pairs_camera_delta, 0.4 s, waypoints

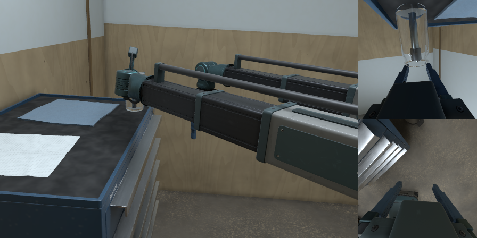R 88 54 1141, -5 95 32, 75 -18 64, 80. L -153 -152 1029, -7 -24 97, -100 -3 -8, 44. Camera 1276, 5 -95 -32

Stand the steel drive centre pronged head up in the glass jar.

R: position x=+0 y=+0 z=+0 | L: position x=+23 y=-17 z=-29 rotation rx=+6.0 ry=+0.5 rz=+0.4
